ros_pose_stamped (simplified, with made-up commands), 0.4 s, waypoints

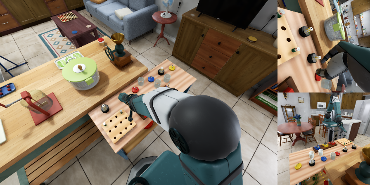R 171 553 141, 39 14 -91, -30 95 2, 11, tips 15 28 124, 15 66 126, 7 43 74. Base. Head 50 57. Camera -15 226 805, 35 42 -84, 77 -64 0
pose: {position: {x: 0.1707, y: 0.5525, z: 0.1407}, orientation: {x: -0.145, y: 0.967, z: 0.043, w: 0.206}}
gripper: {position: 0.0111}
thumb: {thumb_x: 0.0147, thumb_y: 0.0284, thumb_z: 0.1241}
index: {index_x: 0.0151, index_y: 0.0657, index_z: 0.1256}
middle: {middle_x: 0.0067, middle_y: 0.0434, middle_z: 0.0736}
base: {forward: 0.0000, left: 0.0000, turn_left: 0.000}
head: {pan: 0.872, tilt: 0.995}

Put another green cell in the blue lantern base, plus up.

pose: {position: {x: 0.1071, y: 0.5625, z: 0.0860}, orientation: {x: -0.231, y: 0.941, z: 0.073, w: 0.237}}
gripper: {position: 0.0112}
thumb: {thumb_x: 0.0148, thumb_y: 0.0282, thumb_z: 0.1241}
index: {index_x: 0.0151, index_y: 0.0656, index_z: 0.1256}
middle: {middle_x: 0.0066, middle_y: 0.0435, middle_z: 0.0735}
